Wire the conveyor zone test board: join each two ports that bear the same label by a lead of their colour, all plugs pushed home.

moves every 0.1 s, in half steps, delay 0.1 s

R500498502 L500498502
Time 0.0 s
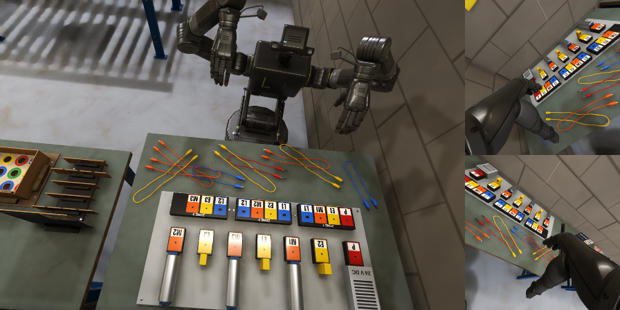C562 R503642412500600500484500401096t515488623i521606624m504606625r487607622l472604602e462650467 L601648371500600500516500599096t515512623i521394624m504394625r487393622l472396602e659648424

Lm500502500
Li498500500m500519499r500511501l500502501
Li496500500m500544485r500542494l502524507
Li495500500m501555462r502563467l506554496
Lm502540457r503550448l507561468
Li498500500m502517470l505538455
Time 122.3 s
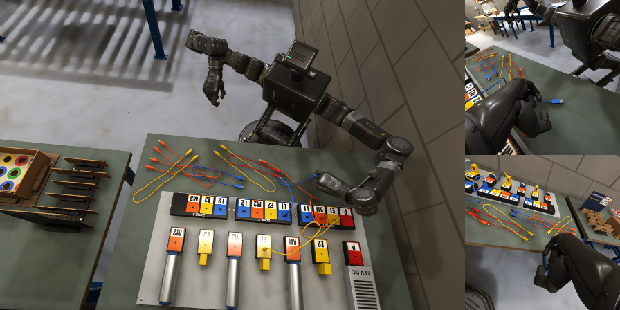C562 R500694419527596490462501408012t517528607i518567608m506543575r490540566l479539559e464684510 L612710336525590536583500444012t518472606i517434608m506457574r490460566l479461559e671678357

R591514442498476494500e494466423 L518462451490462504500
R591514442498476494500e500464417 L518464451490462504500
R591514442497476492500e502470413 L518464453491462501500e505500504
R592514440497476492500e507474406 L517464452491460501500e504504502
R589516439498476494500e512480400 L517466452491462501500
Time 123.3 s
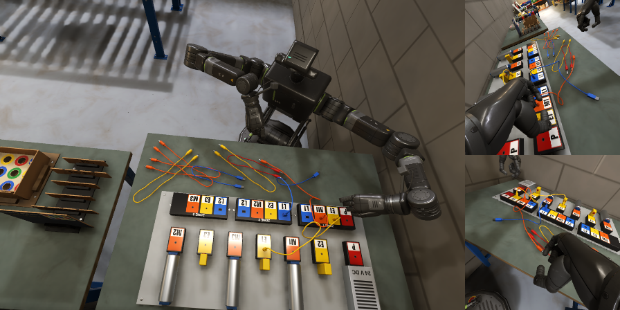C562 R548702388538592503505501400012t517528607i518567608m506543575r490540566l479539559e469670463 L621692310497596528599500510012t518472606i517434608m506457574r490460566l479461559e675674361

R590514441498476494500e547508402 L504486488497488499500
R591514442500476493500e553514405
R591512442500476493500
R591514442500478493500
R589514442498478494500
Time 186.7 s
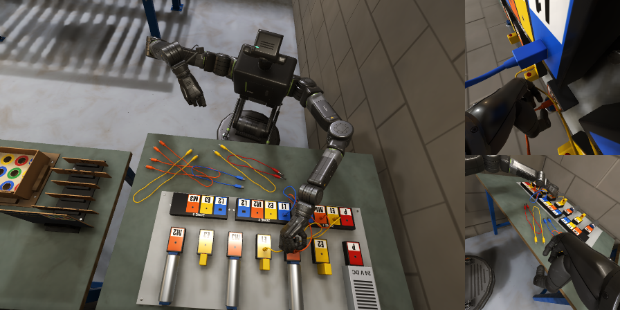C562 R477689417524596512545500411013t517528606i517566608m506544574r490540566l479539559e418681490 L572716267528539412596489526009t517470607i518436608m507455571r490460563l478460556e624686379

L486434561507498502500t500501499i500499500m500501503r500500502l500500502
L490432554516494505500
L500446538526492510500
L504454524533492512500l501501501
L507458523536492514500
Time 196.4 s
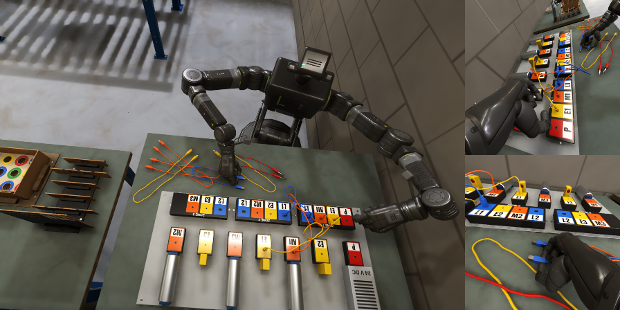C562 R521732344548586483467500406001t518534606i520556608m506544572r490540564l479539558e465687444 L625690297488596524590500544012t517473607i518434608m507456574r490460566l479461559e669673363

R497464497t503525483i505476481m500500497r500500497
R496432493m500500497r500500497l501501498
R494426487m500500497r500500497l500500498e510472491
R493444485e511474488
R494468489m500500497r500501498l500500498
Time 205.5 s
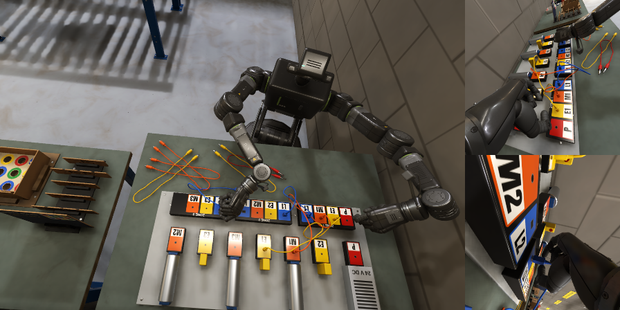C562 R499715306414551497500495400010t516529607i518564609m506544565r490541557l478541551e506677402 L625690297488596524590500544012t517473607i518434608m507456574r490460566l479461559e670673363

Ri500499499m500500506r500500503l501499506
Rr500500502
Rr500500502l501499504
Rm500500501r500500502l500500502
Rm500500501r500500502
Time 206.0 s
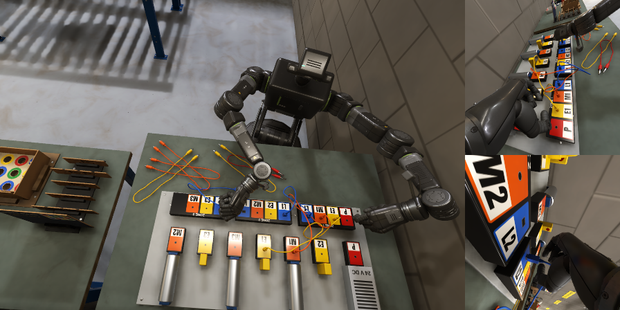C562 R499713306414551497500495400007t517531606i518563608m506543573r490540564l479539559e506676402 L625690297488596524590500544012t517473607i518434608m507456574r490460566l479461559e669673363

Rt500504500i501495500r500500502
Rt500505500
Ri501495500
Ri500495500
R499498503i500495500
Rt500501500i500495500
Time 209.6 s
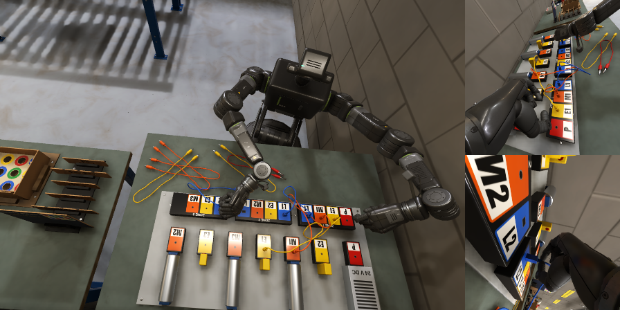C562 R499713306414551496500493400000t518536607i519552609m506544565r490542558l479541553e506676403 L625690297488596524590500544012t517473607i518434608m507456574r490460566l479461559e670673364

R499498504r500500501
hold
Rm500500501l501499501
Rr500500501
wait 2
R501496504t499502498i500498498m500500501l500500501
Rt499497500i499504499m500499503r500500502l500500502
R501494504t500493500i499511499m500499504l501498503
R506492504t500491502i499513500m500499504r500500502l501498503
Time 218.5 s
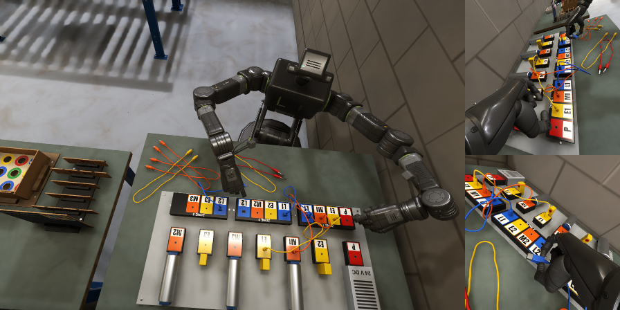C562 R520709325519598503526498404002t519534606i522557609m507545562r490543556l478541551e481686418 L625690297488596524590500544012t517473607i518434608m507456574r490460566l479461559e669674363

R504472494488474527500
R504474494487474525500
R504474492485472524500t503511494
R503474491485472524500
R503474491484474522500
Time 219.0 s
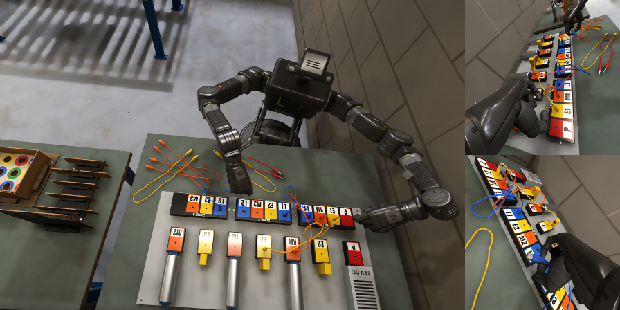C562 R520702322496600494550497413002t519534606i522557609m507545562r490543556l478541551e486682414 L625690297488596524590500544012t517473607i518434608m507456574r490460566l479461559e669674363

R504472492482474521500
R503474491480474521500
R503476491480474521500
R505478488479474519500
R506478485478474518500e504498499
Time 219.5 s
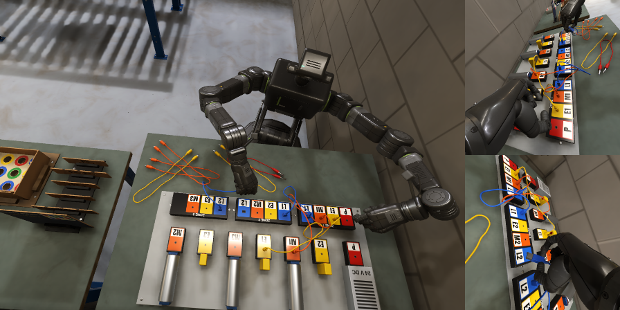C562 R520696318480595475570496428003t520534606i522557609m507545562r490543556l478541551e487680413 L625690297488596524590500544012t517473607i518434608m507456574r490460566l479461559e669674363

R507480483478472516500
R507482483476472516500
R506490481475474514500
R506494481475474512500
R506498479474474511500
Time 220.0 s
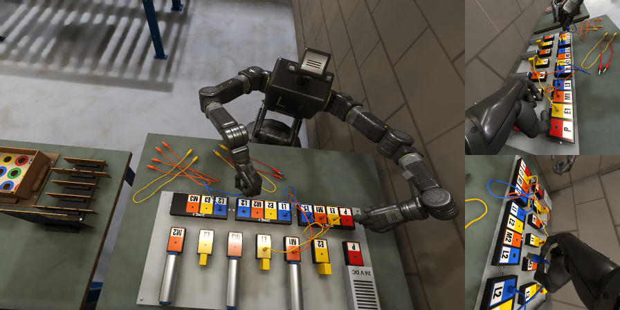C562 R522691312475584451585495448003t520534606i522557609m507545562r490543556l478541551e487681413 L625690297488596524590500544012t517473607i518434608m507456574r490460566l479461559e669674363

R504500480474474511500
R505504482474474511500
R505508484471474509500
R506516485472474505500
R505520488472474505500
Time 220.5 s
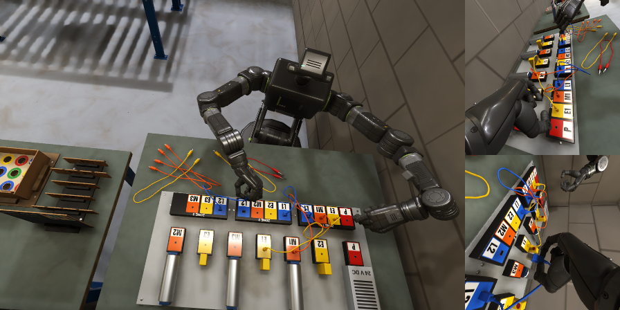C562 R524692306482567428595494471003t520534606i522557609m507545562r490543556l478541551e486689412 L625690297488596524590500544012t517473607i518434608m507456574r490460566l479461559e669674363

R503522491472474505500
R500522494472476503500e492550502
R499528498479482500500e493544504
R500532500487488500500t503511495i498488492
R503528501
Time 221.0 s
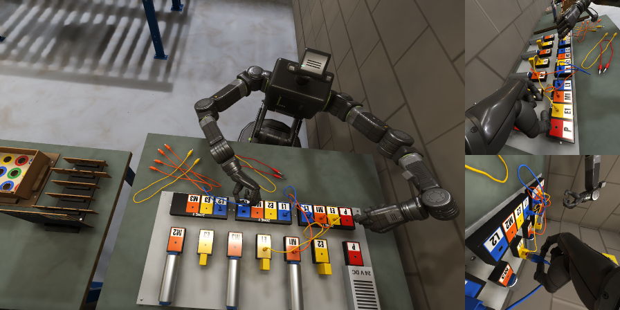C562 R525698302497549413599493492003t520534606i522557609m507545562r490543556l478541551e483701414 L625690297488596524590500544012t517473607i518434608m507456574r490460566l479461559e669674363

R501518502
R499506504t502512494i495487491
hold
hold
Ri498488492
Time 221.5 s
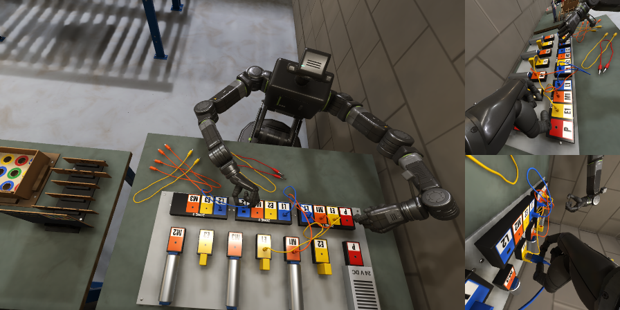C562 R525702302499547411600493495003t521533607i523557609m507545562r490543556l478541551e482705414 L625690297488596524590500544012t517473607i518434608m507456574r490460566l479461559e670674363

hold
hold
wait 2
R503522501494500506500
R506544500489502510500
R504550501490502508500
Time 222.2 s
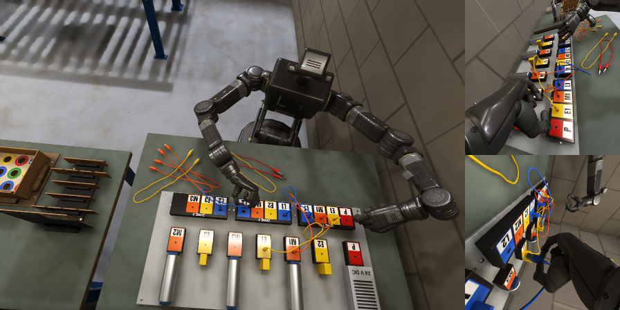C562 R525703302499545411600494495003t521533607i522557609m507545562r490543556l478541551e482706414 L625690297488596524590500544012t517473607i518434608m507456574r490460566l479461559e669673363

R503534501495500504500
R501522502t502514492i499487490
R501512504t503517490i500485488
R501510502t503519488i501483487
R499508503t503521487i502481487
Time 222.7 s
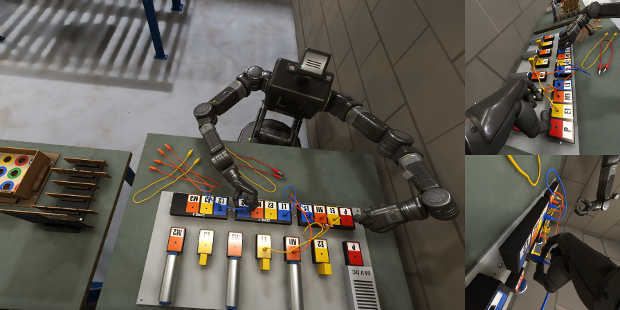C562 R526712302496541409600498495003t521533607i520557608m507545562r490543556l478541551e481712416 L625690297488596524590500544012t517473607i518434608m507456574r490460566l479461559e669674363

Rt502524485i504480486
Rt502525484i505480485
hold
hold
R501496502
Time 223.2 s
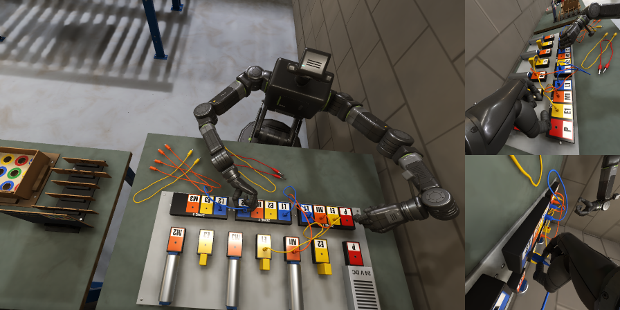C562 R526713302496541409600498495003t521533607i518557608m507545562r490543556l478541551e481712416 L625690297488596524590500544012t517473607i518434608m507456574r490460566l479461559e669674363

R501488502
R501480502
R499478503e501486497
R499484503
Rt502523485i505481486r500501499
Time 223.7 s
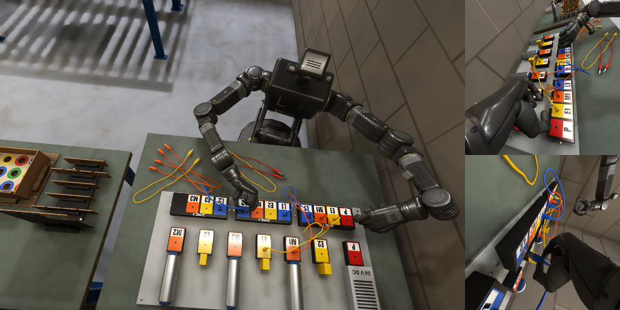C562 R526710302496541409600498495003t521533607i518557608m507545562r490543556l478541551e481710416 L625690297488596524590500544012t517473607i518434608m507456574r490460566l479461559e669674363

Rt501519488i504484489m500501499l500501499
Rt501515491i503488492m500501498r500501498
Rt500512493i502491494m500500499
R501498504497502503500r499500500 L499498504
R500502506493506511500m500500501r500500501l500500501
R501504508493508517500
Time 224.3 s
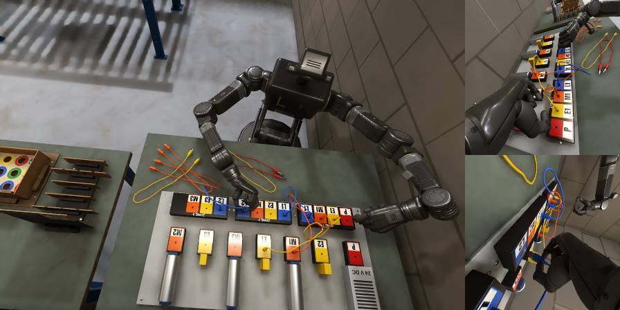C562 R526710301496541409600498495003t521533607i518557608m507545561r490544555l478542550e481710416 L625690297488596524590500544012t517473607i518434608m507456574r490460566l479461559e669674363

R499504509495508516500
R500502506496506514500
R499502504497504509500
R501500504497502505500
hold
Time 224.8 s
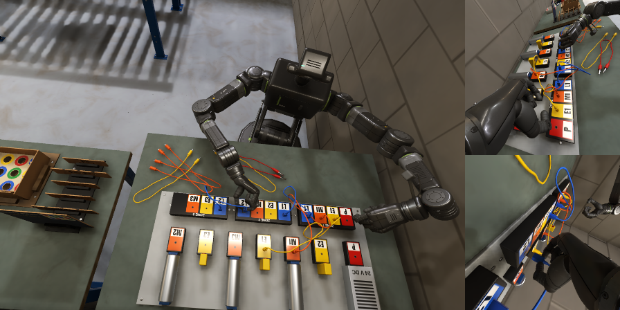C562 R525711302486535408599511489003t521533607i518557608m507546562r490544556l478542551e479707417 L625690297488596524590500544012t517473607i518434608m507456574r490460566l479461559e670674363

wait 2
R499498503
hold
R497498503
R497500503t499511494i502490495m500499501
R499504503
R501508504
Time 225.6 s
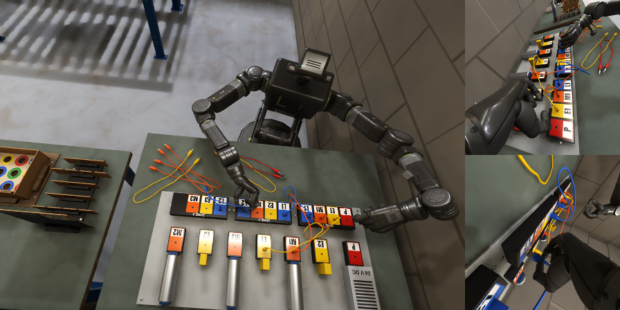C562 R525712303485535407599511488003t521533607i518557608m507545562r490544556l478542551e479708418 L625690297488596524590500544012t517473607i518434608m507456574r490460566l479461559e670674363

R501508504
R499508503
R499504503
hold
hold
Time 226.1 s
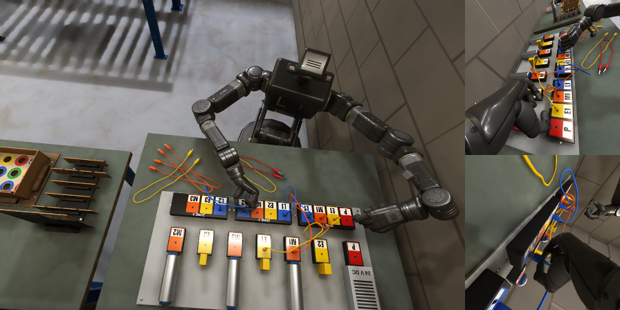C562 R525714303485535407599511488003t520534607i519558608m507545563r490544556l478542551e479709418 L625690297488596524590500544012t517473607i518434608m507456574r490460566l479461559e670674363

hold
Rt500514492i503487492
Rt500516490i503485490
R499504503t501520488i504482488
R496514501t502522486i505480486
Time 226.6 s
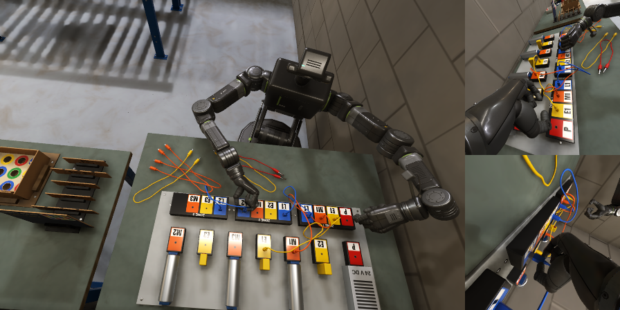C562 R525714303485535407599511488003t520534607i518558608m507545563r490544556l478542551e479709418 L625690297488596524590500544012t517473607i518434608m507456574r490460566l479461559e669674363

R494524502t502524484i505478484
R494532502
R496530499
hold
R496514501
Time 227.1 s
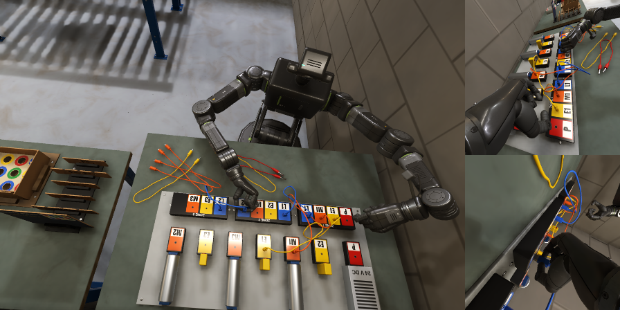C562 R525717303485534407599511488003t518534607i518558609m507545563r490544556l478542551e479711418 L625690298488596524590500544012t517473607i518434608m507456574r490460566l479461559e669674363

hold
hold
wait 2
R496506501
R498500501503498501500
R498500501503492501500
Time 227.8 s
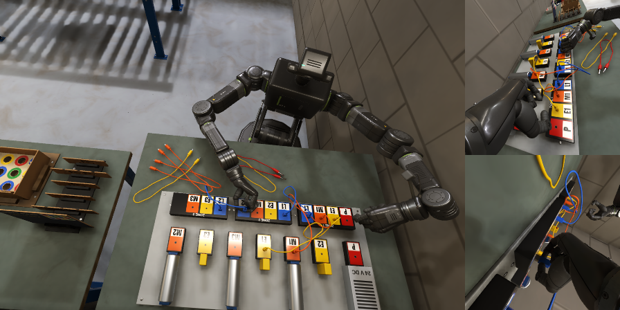C562 R525717302485534407599511488003t517534607i518558609m507545563r490544556l478542551e479711418 L625690297488596524590500544012t517473607i518434608m507456574r490460566l479461559e669674363

R499500503500484500500
R497502503500478500500
R497502503500478500500
R499504503500486500500
R499508504
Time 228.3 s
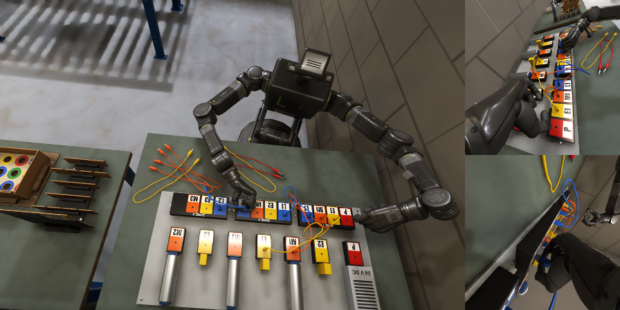C562 R525717302498535407599511502002t518535606i518558609m507545563r490544556l478542551e481714417 L625690297488596524590500544012t517473607i518434608m507456574r490460566l479461559e669674363

R499510504e500502500
R499510503e500502500
R499506503e502502499
hold
hold
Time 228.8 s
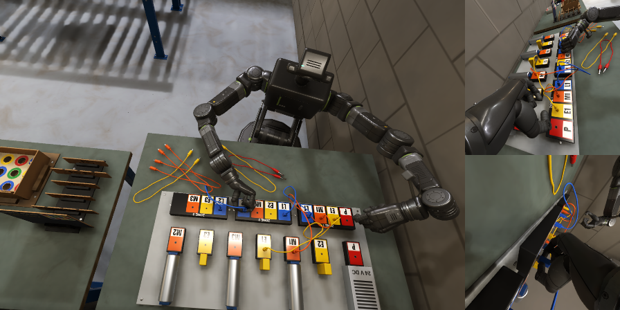C562 R526718302500535406599511504002t518535606i518558609m507545563r490544556l478542551e481714417 L625690297488596524590500544012t517473607i518434608m507456574r490460566l479461559e669674363

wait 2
R499502503500500500500t503518489i504482488
R499498503t501507497i501493497
Rt500499500i500501500
Rt500498500
Rt500498500i500502500
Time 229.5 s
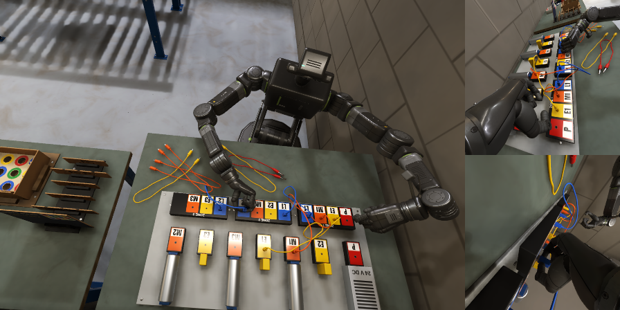C562 R525718302500535407599511504004t518534606i518559609m507545563r490544556l478542551e481714417 L625690297488596524590500544012t517473607i518434608m507456574r490460566l479461559e669674363

R499494503t500497500i500502499
R499474503t500496500i499503499
R499454503t500498500
R501462502t500501500i500501500
R501482502i500501500m500499505r500498503l500499501
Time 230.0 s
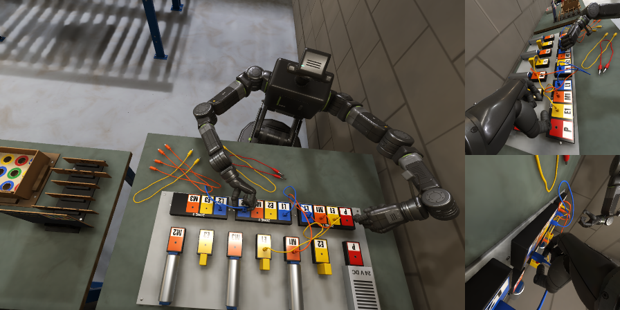C562 R525713302500535406599511504009t518530606i518563608m507545563r490544556l478542551e481712416 L625690297488596524590500544012t517473607i518434608m507456574r490460566l479461559e670673363

Rm500498507r500499503l500498503
Rm500498507r500498506l501498504
Rm500500506r500499503l501498506
Ri500499500
Rm500501503r500500502l500500503
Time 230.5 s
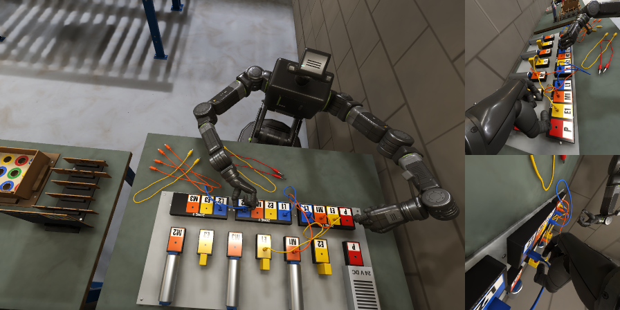C562 R525712302500535406599511504007t518531606i518563608m507543572r490541561l478539556e481711416 L625690297488596524590500544012t517473607i518434608m507456574r490460566l479461559e670674363

Rt500504500i501495500r500499505l501500503
Ri501495500
Ri501495500
Rt499502500i500495500
Ri500495500
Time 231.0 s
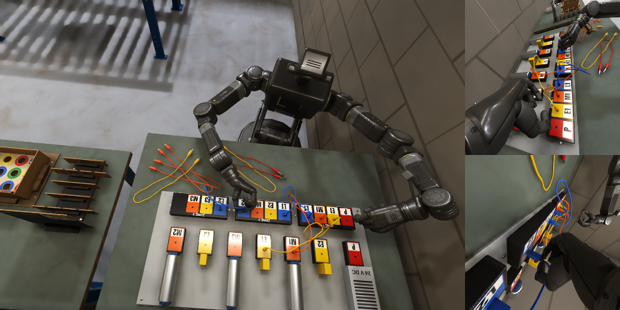C562 R525712302500535406599511504000t518535606i519557608m507544574r490540566l479539560e481711416 L625690297488596524590500544012t517473607i518434608m507456574r490460566l479461559e670674363

Rt500502500i501495500
Rt500498500i500499499
Rt501508495i502490494m500500499r500500499l500500498
Rt503518489i504482487m500500497r500500497
Rt503524483i505478482l501500497
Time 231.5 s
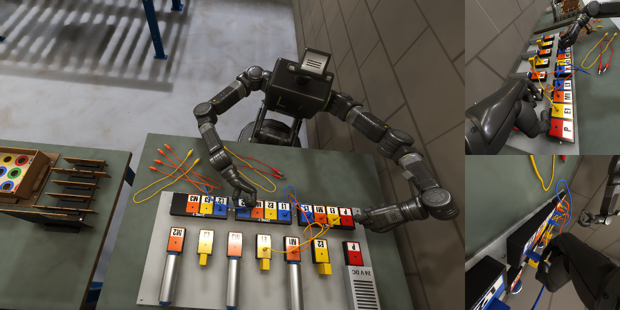C562 R525712302500535406599511504000t518536606i520553608m507544573r490540565l479539559e481711416 L625690297488596524590500544012t517473607i518434608m507456574r490460566l479461559e670674363

Rt503523484m500500497r500500497
R499500503t503522485i505479483m500500497r500500497l501500497
R499508503m500500497r500500497
R499518503t503522485m500500497r500500497l500500498
R499530503m500500497r500500497l500500498
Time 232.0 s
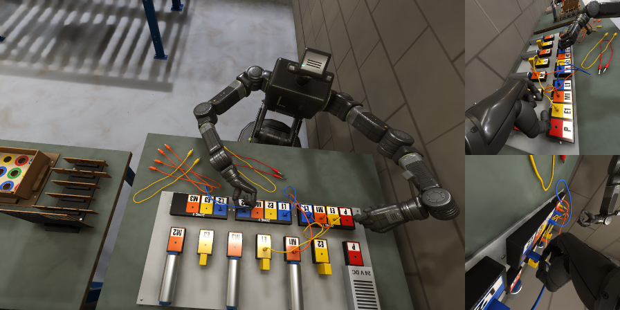C562 R526712302500535406599511504000t518538605i519553607m507544568r490540561l479539555e481711416 L625690298488596524590500544012t517473607i518434608m507456574r490460566l479461559e669674363

R496538501
R496542499i505478483m500500497r500501498l500501498
R494538500
hold
Rm500501498r499501499l500501499
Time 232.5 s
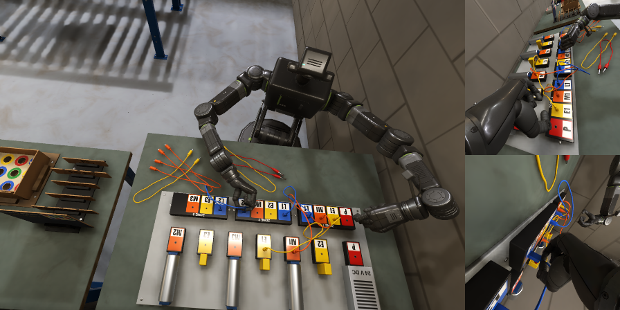C562 R526714302500533406599510504000t516539605i519553607m507544564r491541558l479540552e481713416 L626690298488596524590500544012t517473607i518434608m507456574r490460566l479461559e669674363

hold
hold
R497514503503500501500t504519488i505480486r500501499l500501499
R499498503500500500500t503515492i503484490e496492501
R499492503t503512494i503487492r500501499e496490501
R499488503t502510495i502489493r500502499e500494500
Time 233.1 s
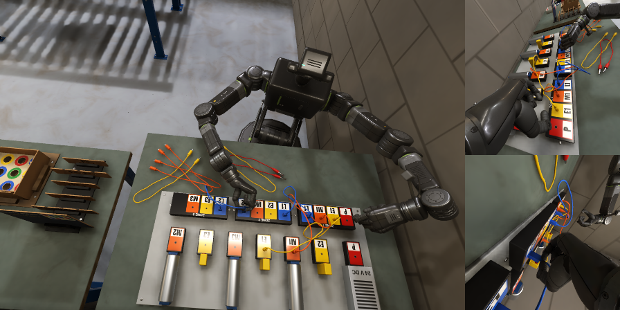C562 R526714302500534406599510504000t517538605i519553608m507545562r490542556l478542551e481712416 L625691297488596524590500544012t517473607i518434608m507456574r490460566l479461559e669674363

Rt502509495i502490494
Rt501508496i502491495r500501500
Rt500507496
Rt500507497i502492496
Rt500504498i501494497
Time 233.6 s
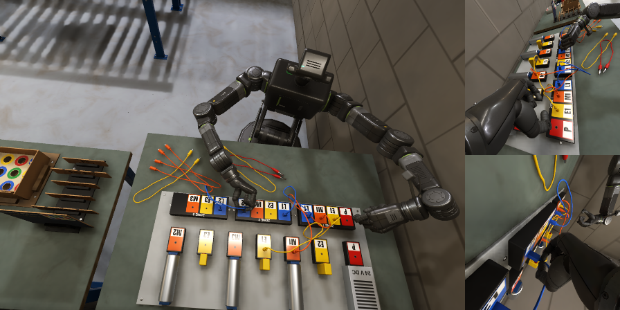C562 R526713302500534406599510504000t518537606i519553608m507545562r490543556l478542551e481712417 L625690297488596524590500544012t517473607i518434608m507456574r490460566l479461559e670674363

Ri500495497m500500501
R499494503r500499501l500499501
Rt499504498i501496497m500500502
R499496503t499498500i500503498m499501504r500498504l501499503
Rt498493500i499510499m499499509r500497505l501498506
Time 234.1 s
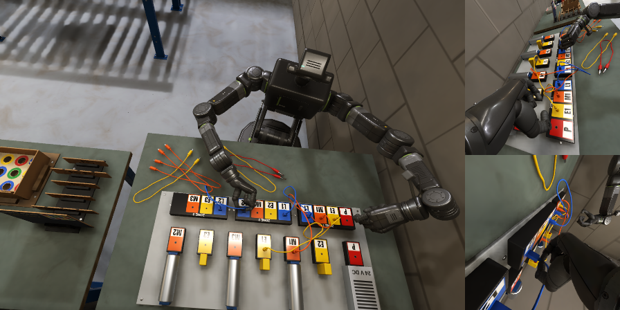C562 R526713302500534406599510504000t519537607i519553608m507545564r490543556l478541552e480712417 L625690297488596524590500544012t517473607i518434608m507456574r490460566l479461559e670674364

Rt498491501i498512500m500499508r500500506l500499504
R500486519t499492502r500499504l501498503
R498454547t500496500m500500502l501499503
R496428564506506500500t500499499m500500502r500500502
R496424564515512499500r500500502
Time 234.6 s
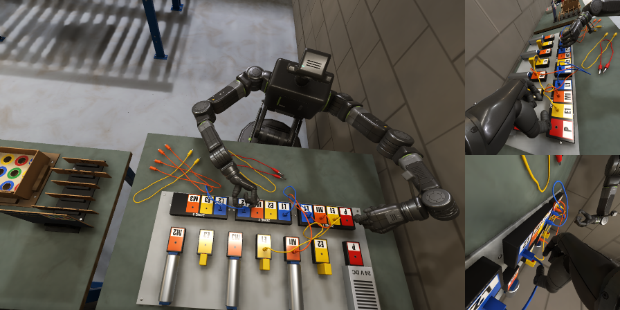C562 R525708306500534406599510504013t517528608i517566608m507544573r490540564l479539558e478710419 L625690297488596524590500544012t517473607i518434608m507456574r490460566l479461559e670674363

R491438557522518497500r500500502
R485454557528524497500e485438524
R477470560530526496500e484442528
R475478565532526494500
R474486567531526492500
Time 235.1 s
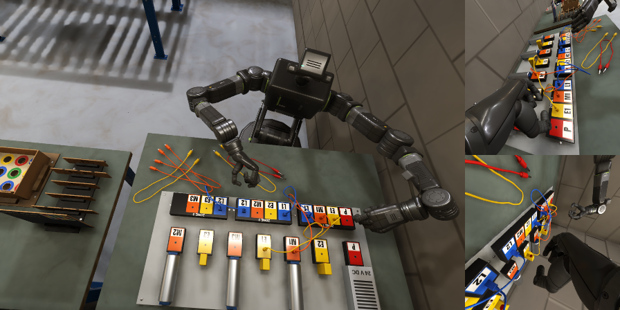C562 R522694322486551415599509489012t517528606i517566608m507544574r490540566l479539559e472694427 L625690297488596524590500544012t517473607i518434608m507456574r490460566l479461559e669674363

R476488567530528490500
R476490567530528490500
R476492567530526490500
R474494569530526488500
R474494569529526486500
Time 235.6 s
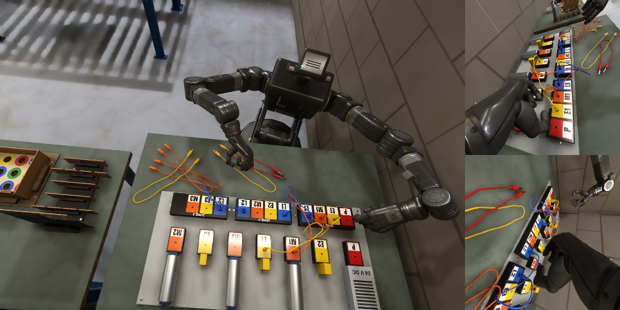C562 R515693339473573437594507467012t517528606i517566608m507544574r490540566l479539559e469687435 L625690297488596524590500544012t517473607i518434608m507456574r490460566l479461559e669674363

R474492569529526484500e489486531
R474492568526526483500e488486535
R474492568526526483500
R474492569526524483500
R474494568525524481500
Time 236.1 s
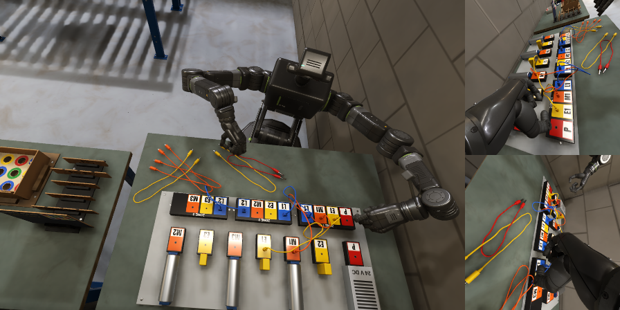C562 R508692358473589463585505448012t517528606i517566608m507544574r490540566l479539559e465684444 L625690297488596524590500544012t517473607i518434608m507456574r490460566l479461559e669673363

R474494567525526479500
R474494568524526477500
R474492569522526478500
R474492569522524476500
R474494567522524476500
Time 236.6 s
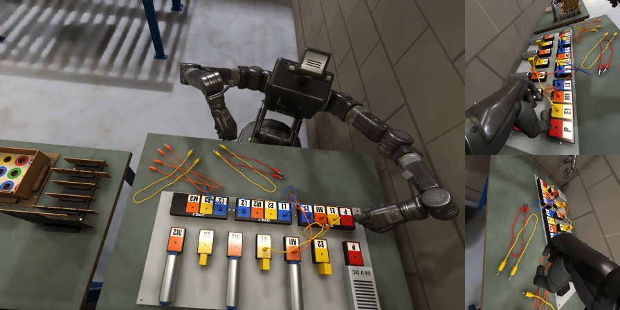C562 R502691376485598488572503431012t517528606i517566608m507544574r490540566l479539559e462685455 L625690297488596524590500544012t517473607i518434608m507456574r490460566l479461559e669674363

R474494568519524475500
R474494568517524475500e490514554
R474494569517524474500e496514558
R474494569517524474500e498518559
R478496562515522476500e498518553
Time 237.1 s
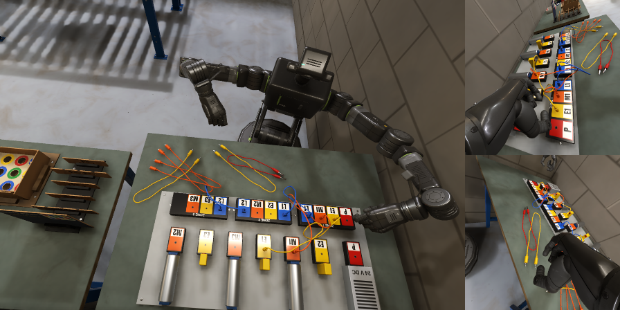C562 R495690394507600506556501417012t517528606i517566608m507544574r490540566l479539559e459689469 L625690298488596524590500544012t517473607i518434608m507456574r490460566l479461559e669673364

R482494548510516480500
R491494530506510487500
R497496516
hold
R500498500500500500500
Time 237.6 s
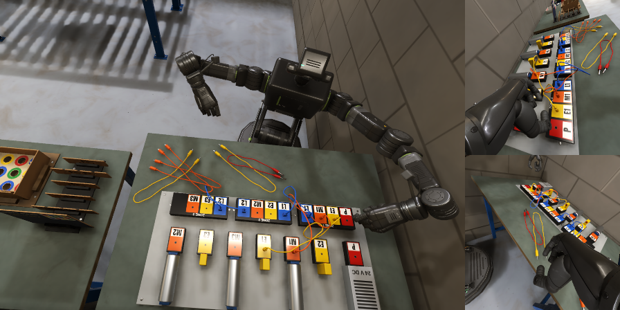C562 R492690405523597512545500411012t517528606i517566608m507544574r490540566l479539559e459692479 L625690298488596524590500544012t517473607i518434608m507456574r490460566l479461559e669674363

hold
hold
hold
B499496500
R503498501 B496485500
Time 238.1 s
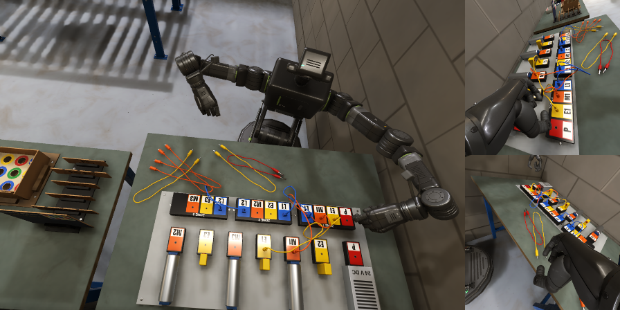C562 R492690405523597512545500411012t517528606i517566608m507544574r490540566l479539559e459692479 L625690298488596524590500544012t517473607i518434608m507456574r490460566l479461559e669674363

B492470500
B488456500
B485448500
B485447500
B487452500
